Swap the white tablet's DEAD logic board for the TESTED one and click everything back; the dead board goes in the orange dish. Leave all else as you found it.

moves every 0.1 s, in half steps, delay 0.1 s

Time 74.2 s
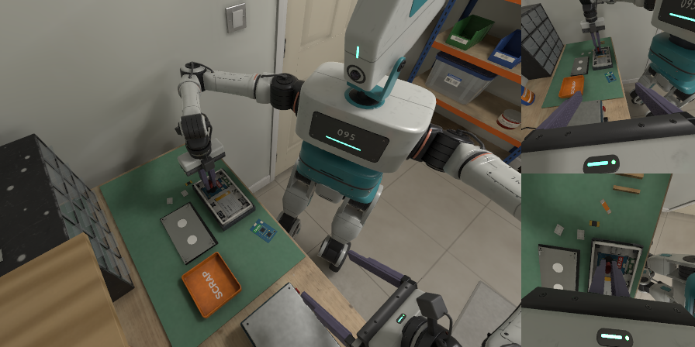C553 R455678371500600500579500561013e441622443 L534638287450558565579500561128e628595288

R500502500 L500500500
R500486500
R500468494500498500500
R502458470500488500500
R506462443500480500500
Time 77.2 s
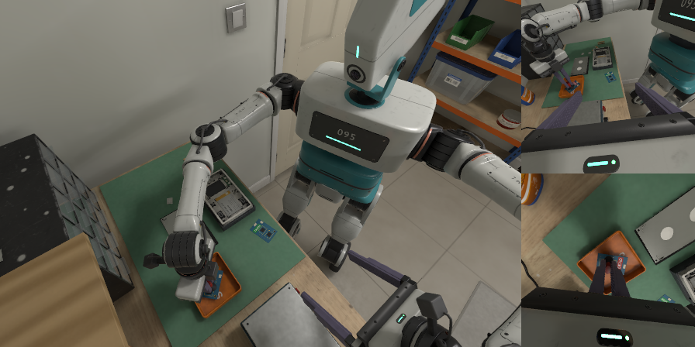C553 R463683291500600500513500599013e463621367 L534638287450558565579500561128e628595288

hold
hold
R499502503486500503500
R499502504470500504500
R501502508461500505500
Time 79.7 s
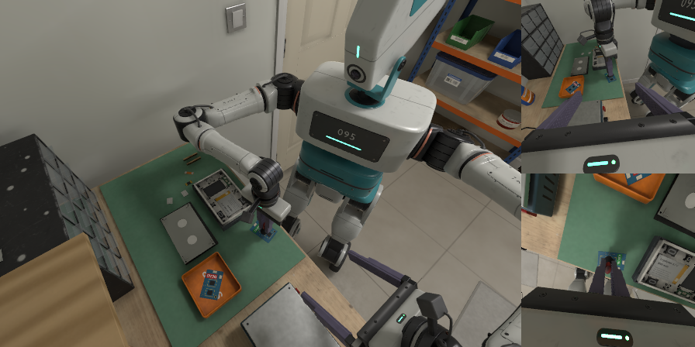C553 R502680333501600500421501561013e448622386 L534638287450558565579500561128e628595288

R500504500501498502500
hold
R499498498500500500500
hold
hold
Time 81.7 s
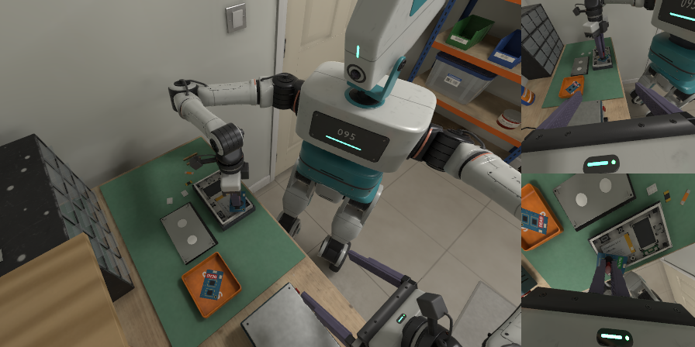C553 R477669352500600499502501600013e439618413 L534638287450557565579500561128e628595288

R431504557502560499500
R435506551500560500500
R441510545501558502500
R453514537503558501500
R465518529502558499500
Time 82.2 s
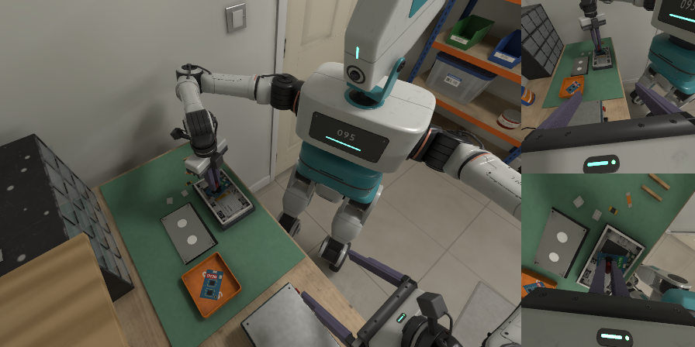C553 R459671366500600500556500583013e439619436 L534638287450557565579500561128e628595288

R478520516500546500500
R492520507501528502500
R499512503501514502500
hold
hold
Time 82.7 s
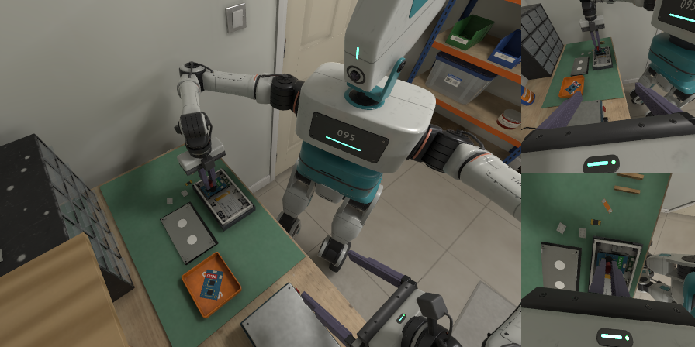C553 R455675370500600500579500562013e440621442 L534638287450557565579500561128e628595288

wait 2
R501500502
R500504506
R500514506
R501522502
R500516500
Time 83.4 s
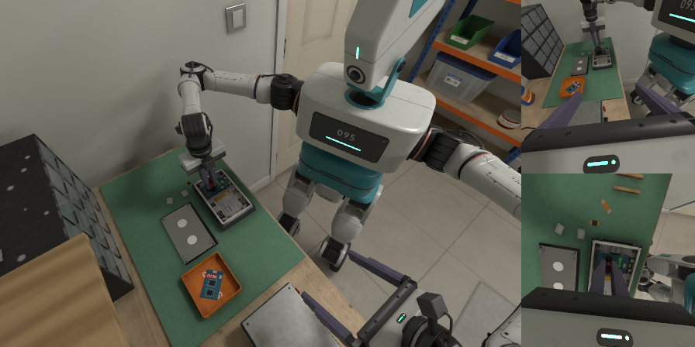C553 R455677370500600500578500562013e441621443 L534638287450558565579500561128e628595288

hold
hold
hold
hold
R503500501489500512500
R503498503479500526500
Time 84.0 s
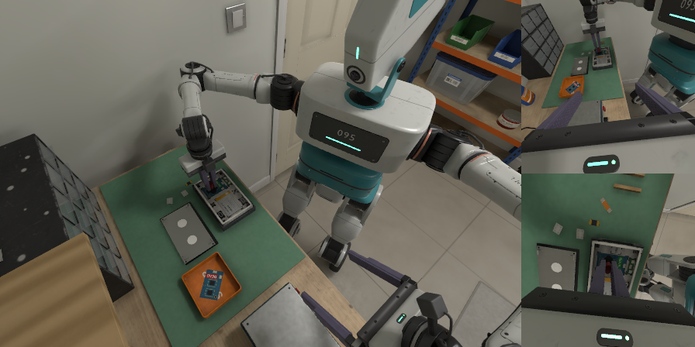C553 R455679370499600499578501562013e441621443 L534638287450558565579500561128e628595288

R506498504477500531500
R506500504478500529500
R503500503482500523500
R501496502488500515500
R501480502499494503500
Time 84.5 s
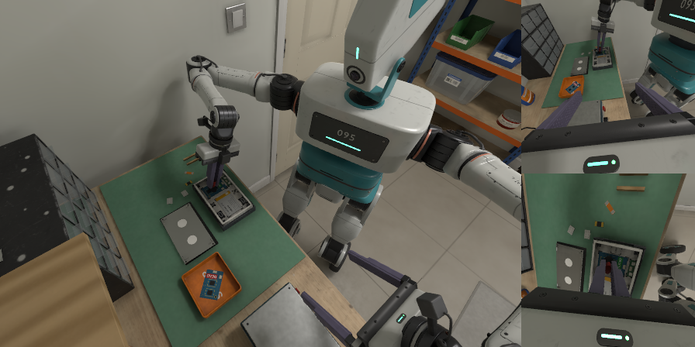C553 R456678371474595480574532559013e444621453 L534638287450557565579500561128e628595288

R496466508506486494500
R482462527511478488500
R466466549512474485500
R450480565515474487500
R446500571515472489500
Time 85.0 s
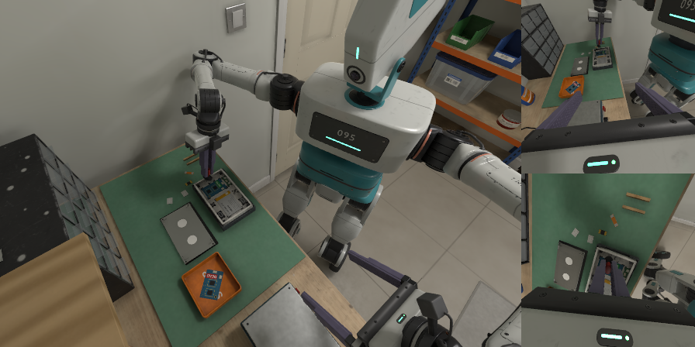C553 R451669379486598483565522573013e448620461 L534638287450557565579500561128e628595288

R460530558515472489500
R477554537518472490500
R491560518518472492500
R500554506516474492500
R501540504511480496500
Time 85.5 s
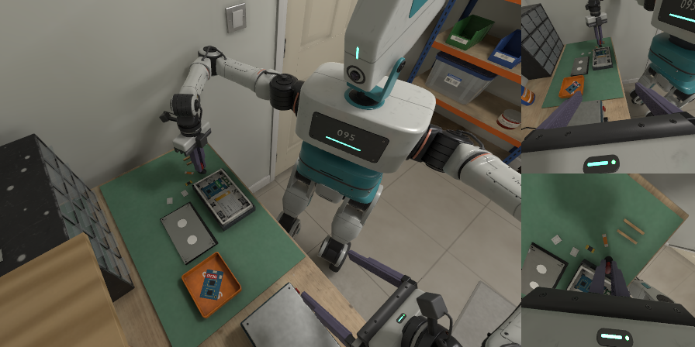C553 R443680390499600497544503590013e452620468 L534638287450558565579500561128e628595288

R501526502506488498523
R501512502
R500504500
hold
hold
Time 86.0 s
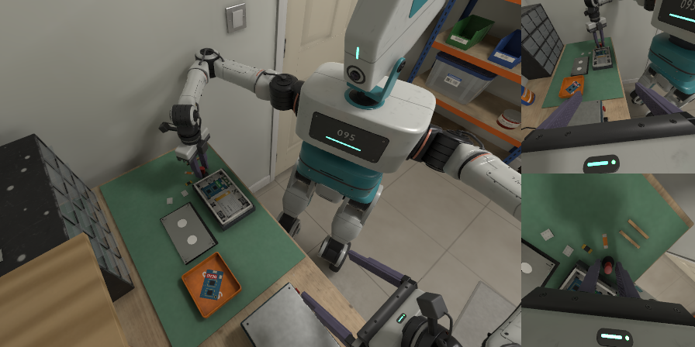C553 R443685391501600501538499593036e450621465 L534638287450558565579500561128e628595288

hold
R500482500
R499462498500498500496
R496442493502492499500
R489432487502484499500
R471436465500478500500
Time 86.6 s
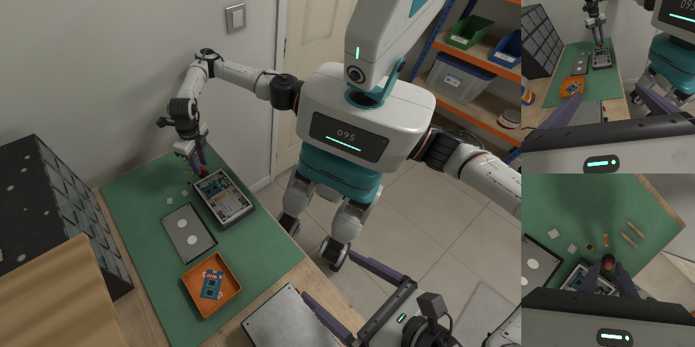C553 R443677390501600501535498594034e449620463 L534638287450558565579500561128e628595288

R454450446500476500500e469494432
R443470431500474500500e468490422 Le500498500
R439492425501474502500e471494421
R440512427501474502500e478498423
R443532431500474500500
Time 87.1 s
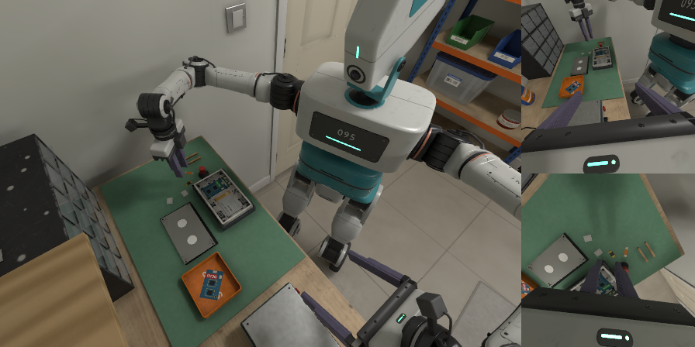C553 R431666375501600502513498599032e441619445 L534638287450558565579500561128e628595288

R454550446499474503500
R469562464499474503500
R483562480499474503500
R491554492499476503500
R497540497498482501500
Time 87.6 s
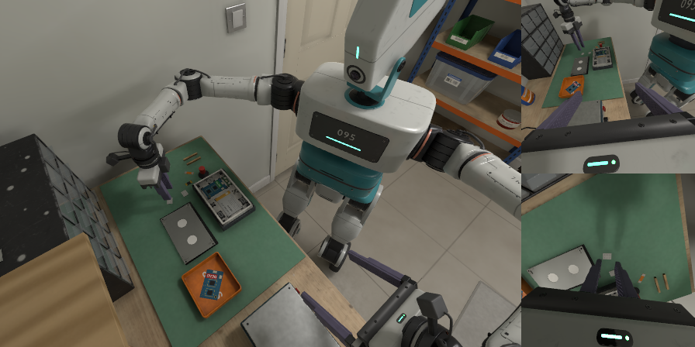C553 R420679362500600502488498599032e439622433 L534638287450558565579500561128e628595288

R499526498498488501500
R500512500
hold
hold
R503514501500498500500
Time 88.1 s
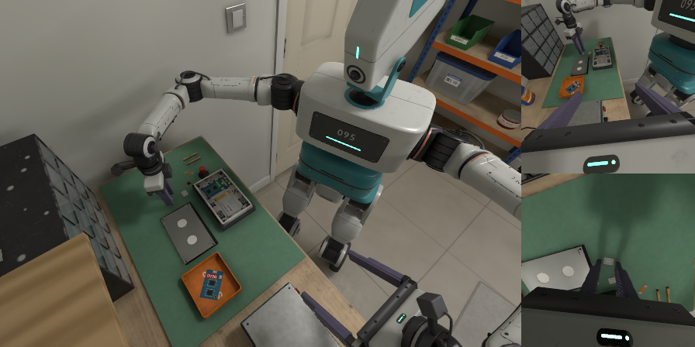C553 R420685362500600502478498597032e439623433 L534638287450558565579500561128e628595288

R503526503500498500468
R503520503500498500500
hold
hold
hold
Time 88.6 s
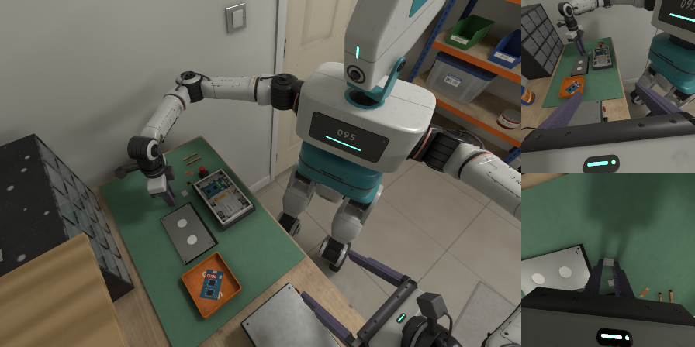C553 R421689362500600501476499597023e439624434 L534638287450558565579500561128e628595288

hold
R500498500
R502482499500494500500
R506464500500486500500
R525452506500482500500
R550450511500478500500
R573462516500476500500
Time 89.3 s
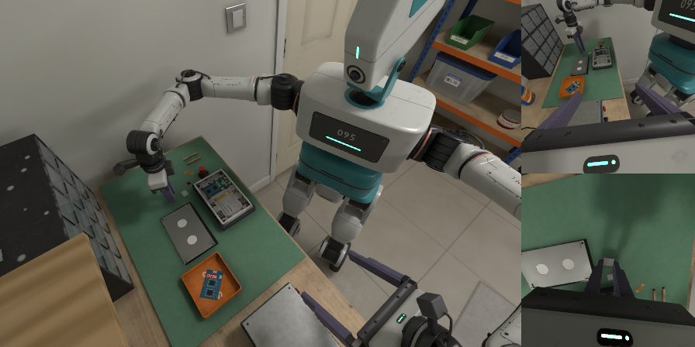C553 R423682363499600501468499595023e439623435 L534638287450558565579500561128e628595288

R587480519501478497500
R589492519501478497500
R582500519501478497500
R568506515501478497500
R553508512499478498500
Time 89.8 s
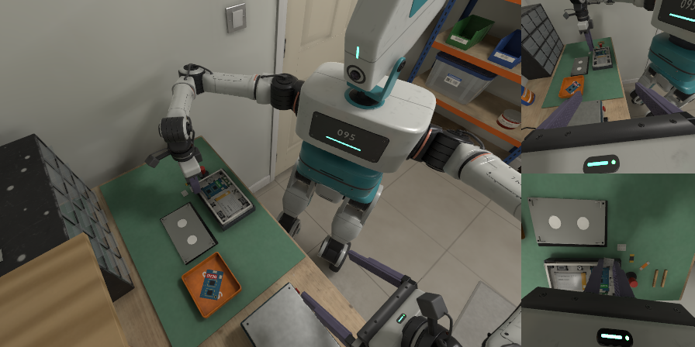C553 R443676367499600501450498586023e440622441 L534638287450557565579500561128e628595288

R534512508499484498500
R518514502499490498500
hold
R500502500500498500500
R500500500
